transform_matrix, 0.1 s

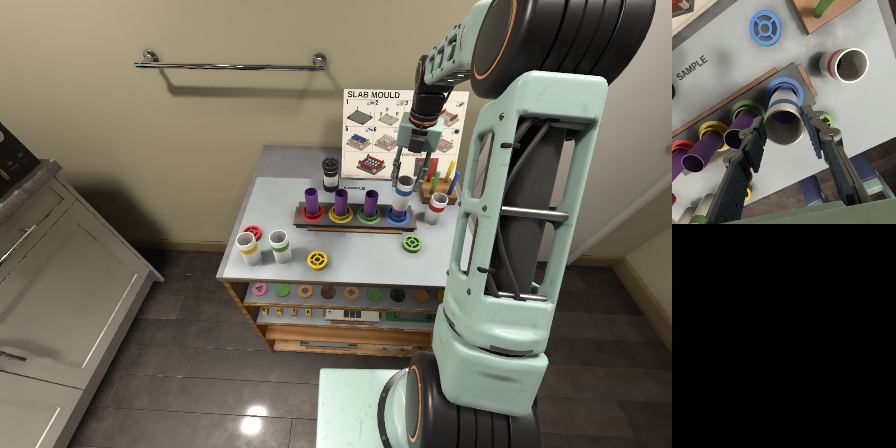R 574 -50 177, 0 1 -100, -30 -95 0, 46. Base. Camera -3 136 685, 64 1 -77, 2 -100 0
matrix: 0.953 -0.302 -0.005 0.574 -0.302 -0.953 0.006 -0.050 -0.006 -0.004 -1.000 0.177; gripper: 0.046
base: 0.000 0.000 0.000

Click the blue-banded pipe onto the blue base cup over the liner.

matrix: 0.953 -0.302 -0.002 0.574 -0.302 -0.953 0.005 -0.050 -0.004 -0.004 -1.000 0.145; gripper: 0.036
